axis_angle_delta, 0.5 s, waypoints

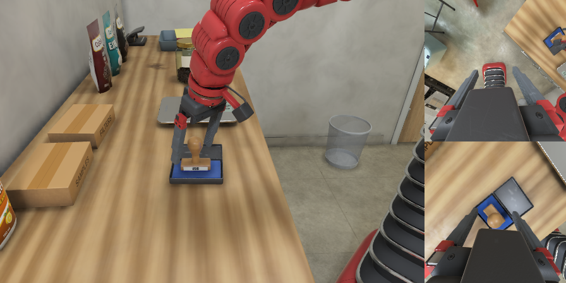R 645 -457 59, -1 -29 -96, -100 3 0, 80. L 614 -66 369, 0 0 -100, 0 -100 0, 80. Camera 1026 -51 415, -63 -58 -52, -68 73 0

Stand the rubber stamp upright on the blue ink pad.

right position: 0.0 0.7 3.3; rotation: -0.25 -0.97 0.04 0.3
left position: 0.0 0.0 0.0; rotation: -0.61 -0.79 0.08 0.1
